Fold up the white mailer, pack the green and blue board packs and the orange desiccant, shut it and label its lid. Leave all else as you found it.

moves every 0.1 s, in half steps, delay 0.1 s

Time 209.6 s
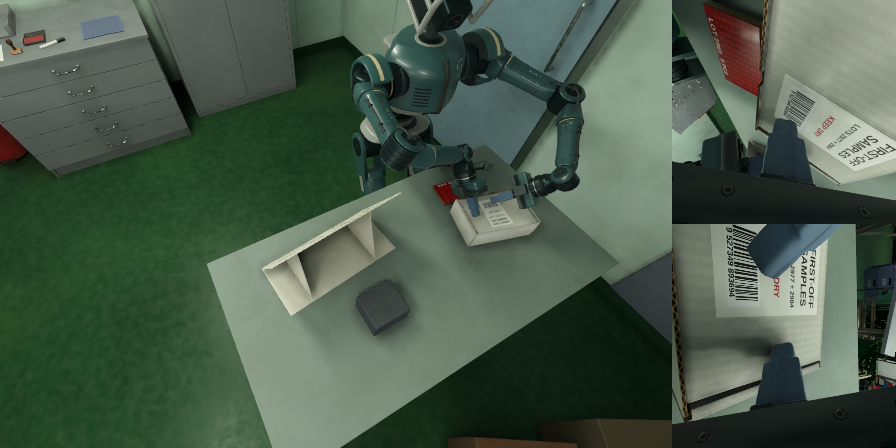C557 R617728410537573442539431439000e539654408 L633724422437575519521540411000e685665482

R498488501 L516482503
R496466506501502502513 L532464508500500500510
R492444518e494458502 L551450512496502495509e519466523
R484436531500500500528 L563448516494502489526e523460530
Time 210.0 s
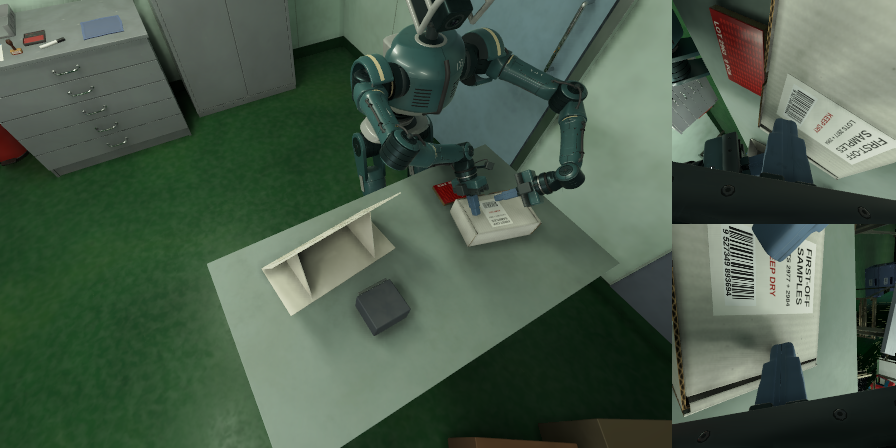C557 R617724411536573442539432438007e538649408 L638719422437575519521540411007e688661485

R480438539 L571452515490504483500e525458534
R478448544500500500528 L574464516488506477540e522458537
R476454545 L573472514486508473500
R476454545500500500521 L570472513484508474533
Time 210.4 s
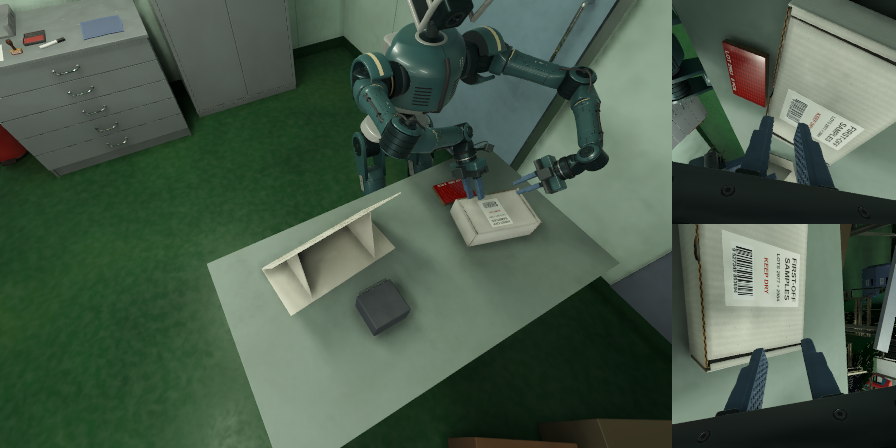C557 R612711419537573442539432438043e537641409 L653710426449585514523529407031e693652493

R479458537 L560476513488506477500
R485470529 L546482509490504484500
R491484516 L527490503495502491500
hold
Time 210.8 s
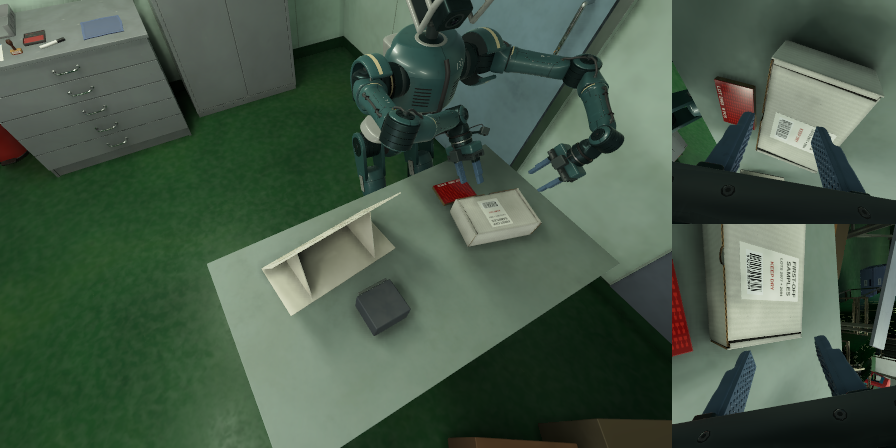C557 R608703427537573442539432438060e537637410 L665705428462592508523517404060e695649498

hold
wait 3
L499500503
hold
hold
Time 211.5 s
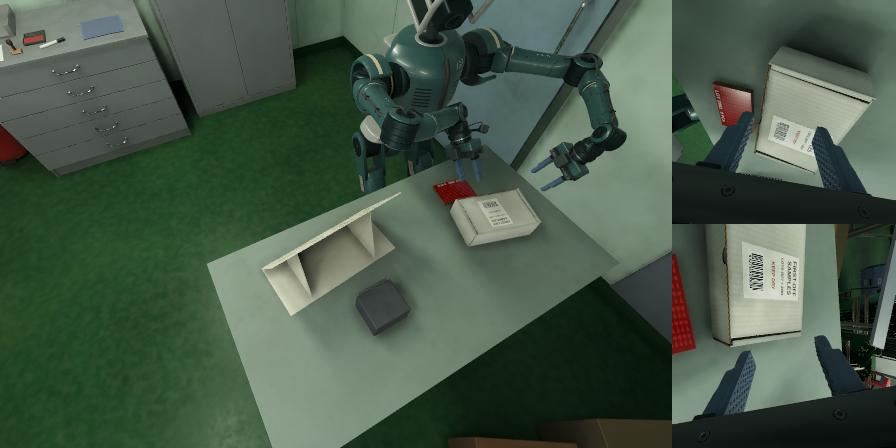C557 R608703427537573442539432438060e537637410 L665704428463592508523517404060e695649498

hold
hold
hold
hold
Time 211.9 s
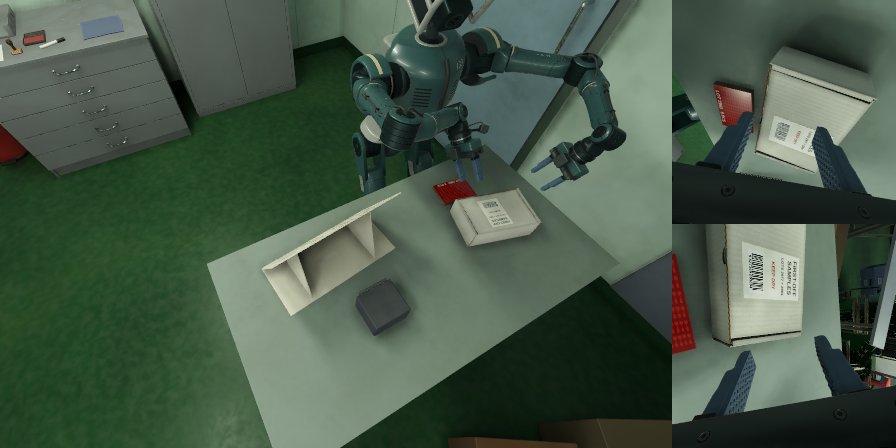C557 R608703427537573442539432438060e537637410 L665704428463592508523517404060e695649498

hold
hold
hold
